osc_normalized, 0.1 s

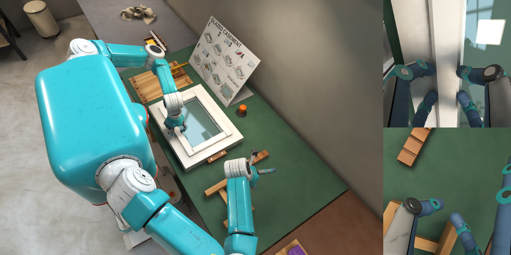R 442 -348 119, 47 -7 -88, -19 -98 -2, 16, tips 0 -14 123, 90 0 114, 0 15 123, -95 0 110. L 287 37 57, 0 1 -100, 68 74 1, 38, tips 0 24 122, 28 0 123, 0 -27 123, -27 0 122. Base. Camera 92 -493 967, 25 47 -85, 89 -46 1

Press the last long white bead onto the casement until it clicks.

[0.000, 0.000, 0.000, 0.000, 0.000, 0.000, 0.76, 0.000, 0.000, 0.000, 0.000, 0.000, 0.000, 0.000, 0.000, 0.000, 0.000, 0.000, 0.000, 0.000, 0.000, 0.000, 0.000, 0.000, 0.000, 0.63, 0.000, 0.131, 0.080, 0.156, 0.000, 0.126, 0.000, -0.159, 0.131, -0.156, 0.000, 0.125, 0.000, 0.000, 0.000]
